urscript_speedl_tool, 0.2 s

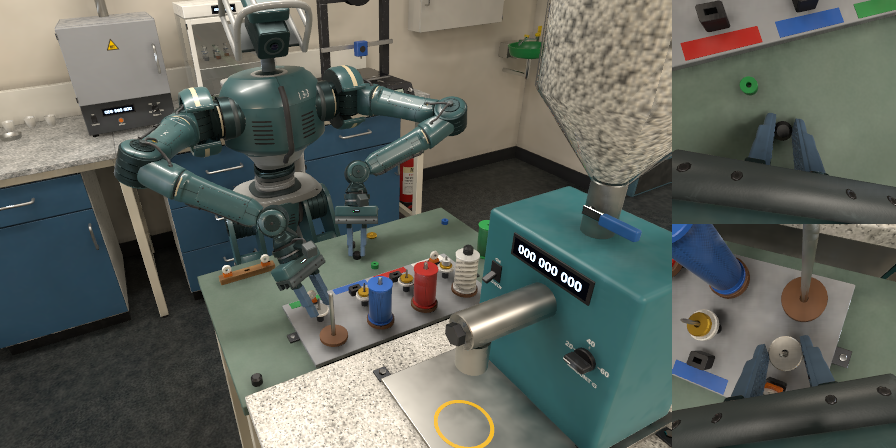R -71 658 801, 41 86 -30, -58 -1 -82, 38. L 19 687 1051, -5 87 -49, -100 0 9, 21. Base. Camera 709, -3 50 87, 100 5 0

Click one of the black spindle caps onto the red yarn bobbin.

speedl(in_tool([0.002, 0.001, 0.002, 0.02, -0.04, 0.01]), a=5) # right
rq_move(139) # right
speedl(in_tool([0.013, 0.001, -0.023, 0.00, 0.00, 0.00]), a=5) # left
rq_move(255) # left
set_base([0.000, 0.000, 0.00])
